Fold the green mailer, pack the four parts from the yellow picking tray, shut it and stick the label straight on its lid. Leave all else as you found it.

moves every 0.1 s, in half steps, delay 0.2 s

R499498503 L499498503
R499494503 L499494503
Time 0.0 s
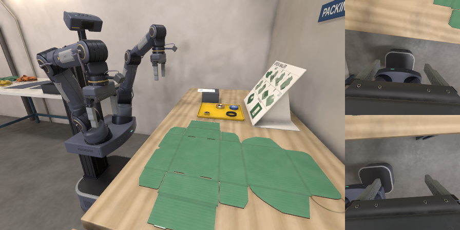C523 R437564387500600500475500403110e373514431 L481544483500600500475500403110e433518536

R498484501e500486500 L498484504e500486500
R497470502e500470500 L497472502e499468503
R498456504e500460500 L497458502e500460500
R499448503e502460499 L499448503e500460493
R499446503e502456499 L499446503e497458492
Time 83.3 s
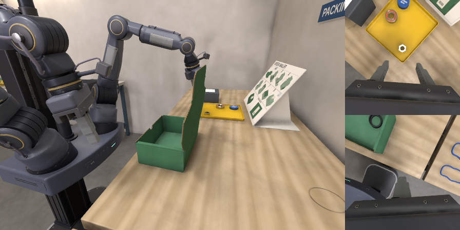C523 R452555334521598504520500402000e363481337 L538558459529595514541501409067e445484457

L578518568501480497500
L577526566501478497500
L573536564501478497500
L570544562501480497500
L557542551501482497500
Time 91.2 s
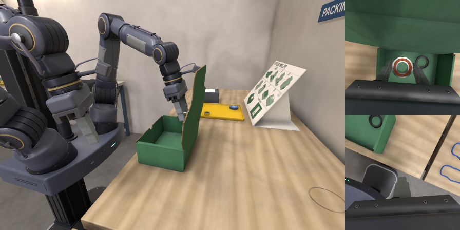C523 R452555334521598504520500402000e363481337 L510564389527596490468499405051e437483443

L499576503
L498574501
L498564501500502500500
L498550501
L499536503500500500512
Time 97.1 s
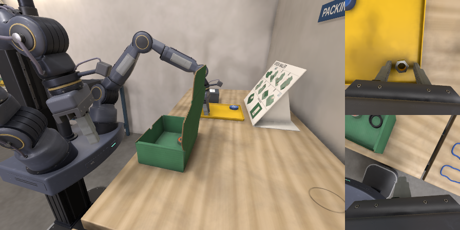C523 R452555334521598504520500402000e363481337 L546590461520598493468500405054e465498463

hold
hold
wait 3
L497472499
L494442499
L488416496
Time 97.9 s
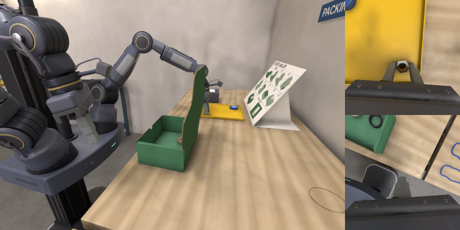C523 R452555334521598504520500402000e363481337 L546590461519598493468500405032e464497463

L478404488
L463404477
L448416465
L436434454
L425452444
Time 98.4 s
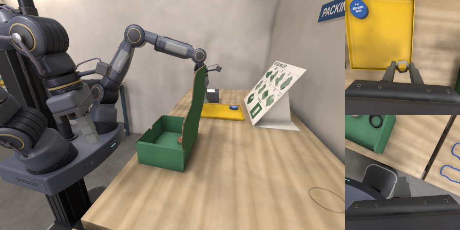C523 R452555334521598504520500402000e363481337 L540567457520598493468500405032e451488465

L417472440
L412484436e437474506
L417496432
L424502428
L431506416
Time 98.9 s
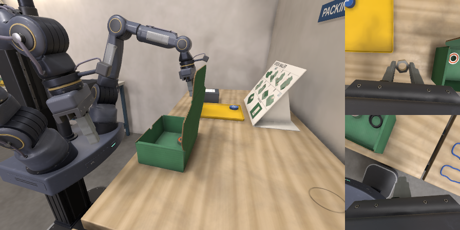C523 R452555334521598504520500402000e363481337 L520558441520598493468500405032e434480467

L439506411
L446508407
L452508405
L458508400
L464506402
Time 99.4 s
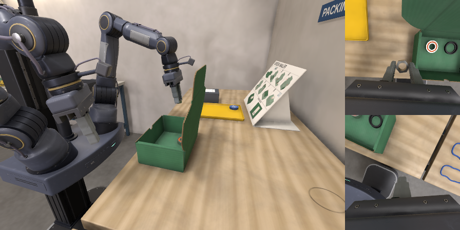C523 R452555334521598504520500402000e363481337 L504560421520598494468500405032e430478464

L466508401
L464508399
L466508398
L468506404e497512430
L472506418e495514438
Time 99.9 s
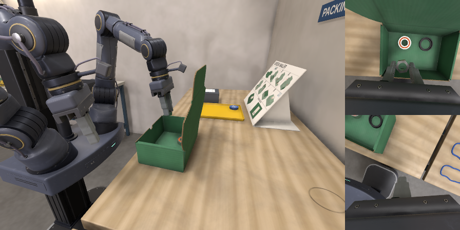C523 R452555334521598504520500402000e363481337 L494562393519598494468500405032e430479449

L477504436e495512453
L488502467
hold
hold
hold
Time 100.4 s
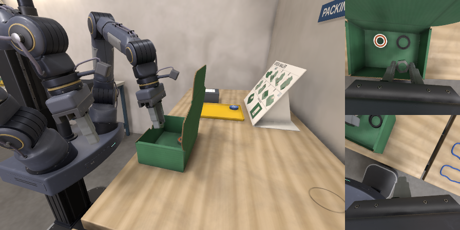C523 R452555334521598504520500402000e363481337 L488564373519598494468500405032e429482435

hold
hold
hold
L501498504
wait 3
L498524504
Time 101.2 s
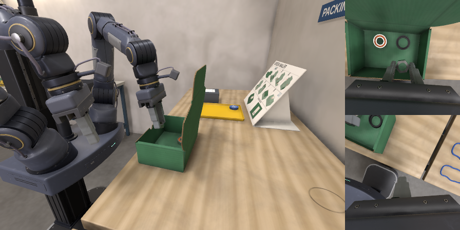C523 R452555334521598504520500402000e363481337 L488564374519598493468500405032e430482435

L497550502
L497570502
L498576501500498500500
L498574501
L497566502
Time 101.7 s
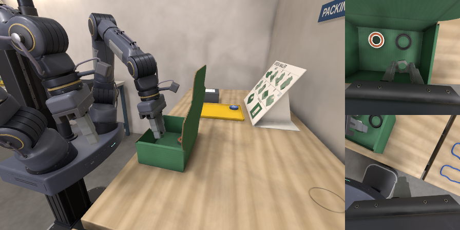C523 R452555334521598504520500402000e363481337 L488578374519598494468500405032e432485431

L498550504
L499536503500500500512
L498518501
L498506501
hold
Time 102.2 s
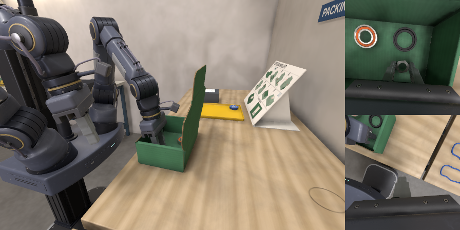C523 R452555334521598504520500402000e363481337 L488591374519598494469500405032e435488426

hold
hold
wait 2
L499478503
L499454503
L498430501
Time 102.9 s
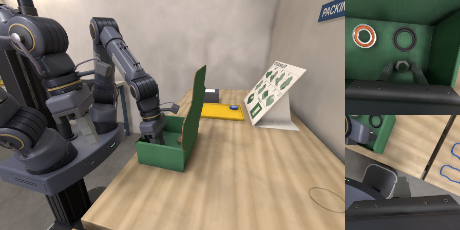C523 R452555334521598504520500402000e363481337 L488589374519598494469500405044e434487427

L498414501
L499408503
L501414509499500498500
L512442547498500497500
L525470589498500494500
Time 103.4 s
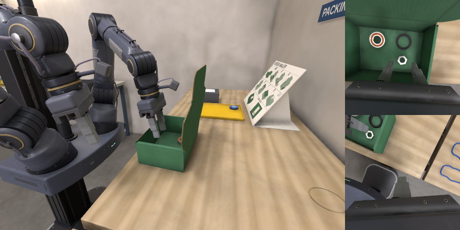C523 R452555334521598504520500402000e363481337 L488568374520598493469500405044e430483435

L531486609498500494500
L532488611497500492500
L533488608497500492500
L535486611497500492500
L539488606497500492500
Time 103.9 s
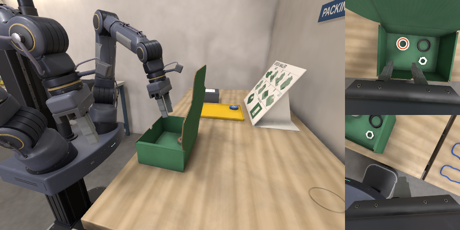C523 R452555334521598504520500402000e363481337 L496562401526596491468500405044e428478456

L544488607499500491500
L554490603499500491500
L560490595497498492500
L569490591497498492500
L576490586499500491500
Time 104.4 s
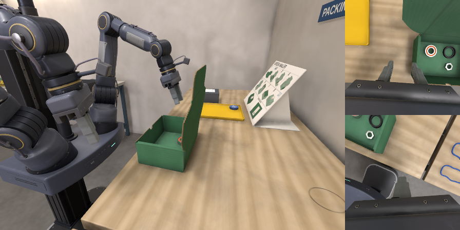C523 R452555334521598504520500402000e363481337 L510560428533594488468499405044e427478471

L583494579499500491500
L588494571497500492500e543510481
L592496566497500492500
L595496564499500491500
L593498561499500491500
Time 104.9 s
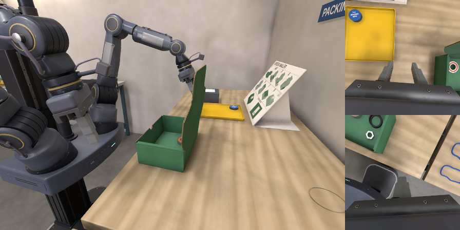C523 R452555334521598504520500402000e363481337 L533558449539591486468499405044e437481470

L595498560496500491519
L595504560496500491500
L595512560497500492500
L592520556497500492500
L591526555498498489500
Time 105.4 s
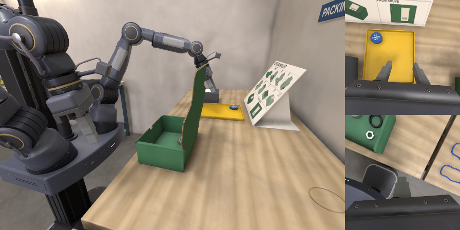C523 R452555334521598504520500402000e363481337 L559560465545588485468500405064e456491470

L590536556498498489500
L585544552496500491500
L573544545497500492500
L556534535498500494500
L530516516
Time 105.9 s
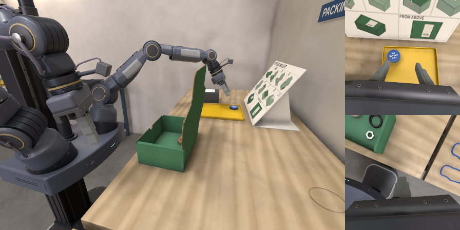C523 R452555334521598504520500402000e363481337 L583570480551584483468500405063e476512475

hold
hold
hold
hold
hold
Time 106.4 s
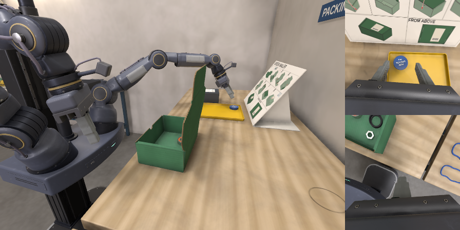C523 R452555334521598504520500402000e363481337 L587572482552583482468500405063e479518477

hold
L498496497
hold
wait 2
L497498499499488496500
L499500498500476493500
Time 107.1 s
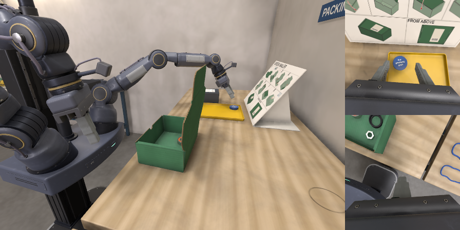C523 R452555334521598504520500402000e363481337 L587572482552583482468500405063e479517476

L498498497501468490500
L496498498502464489500
L496498498502462489500
L498498497501462490500
L498502497501462490500
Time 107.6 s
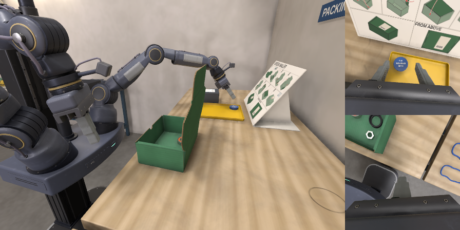C523 R452555334521598504520500402000e363481337 L587572481561579498493502400063e475509468

L496502498501462490500
L497498499501462490500
L499498498501462490500
L498500497502466492500
L496498498502472492500
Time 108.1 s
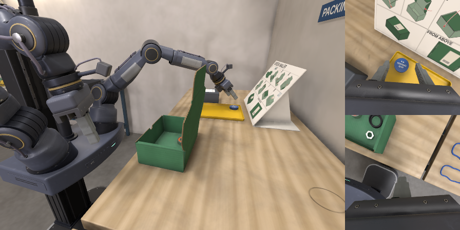C523 R452555334521598504520500402000e363481337 L586572481565573520529501404063e474509451

L497498499501482494500
hold
hold
hold
L498498501
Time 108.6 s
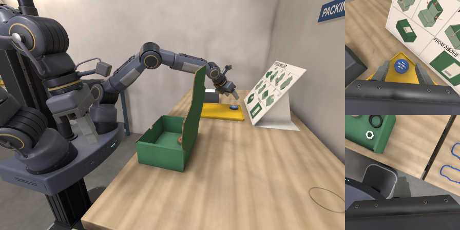C523 R452555334521598504520500402000e363481337 L586573480564570532545500411063e475512444

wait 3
L509520506
L519540511
L522554512
L518556510
L509550506
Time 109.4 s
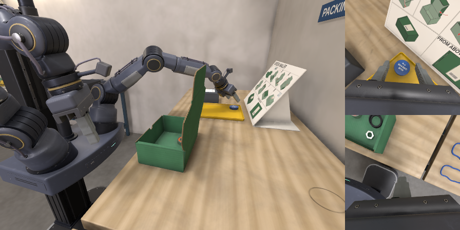C523 R452555334521598504520500402000e363481337 L589578482564570532545500411063e477515445

L504540502
L500522500
hold
L498498501
L498498501500500500476
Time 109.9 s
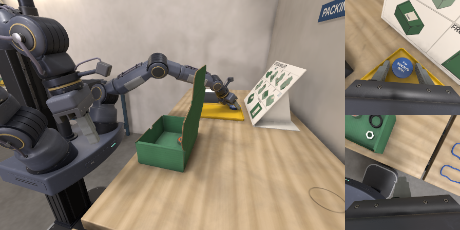C523 R452555334521598504520500402000e363481337 L592589483564570532545500411063e482523445

hold
L497500499
hold
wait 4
L494470499e493490493
L487438494
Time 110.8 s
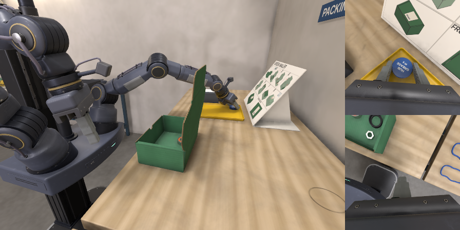C523 R452555334521598504520500402000e363481337 L592589483564570532545500411050e482523445

L470412484499504503500
L452408474499508506500
L433420463499512510500
L420436455499514513500
L412448450500516514500
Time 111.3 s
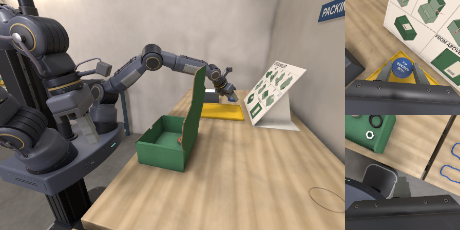C523 R452555334521598504520500402000e363481337 L586573479564571530542501409050e475511444

L407454446500518514500
L403466444498518516500
L403476444498518516500
L402486445499518517500
L399492442499518517500
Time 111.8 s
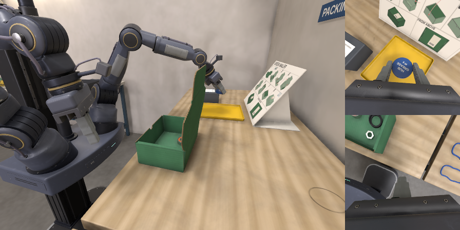C523 R452555334521598504520500402000e363481337 L562560465558579520527504404050e454491444

L400498443498518516500
L398500440498518516500
L402502442500516514500e434478510
L403502440500518514500e438482512
L404502434498518516500
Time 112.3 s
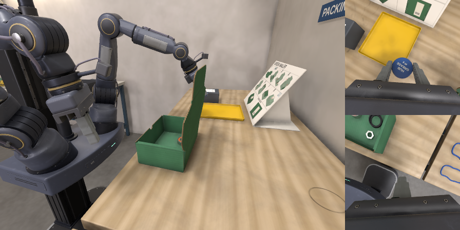C523 R452555334521598504520500402000e363481337 L536558450549586509509505401050e433480448

L409504428498518516500
L417506421499520517500
L423508412499520517500
L436510406498518516500
L447510401498518516500
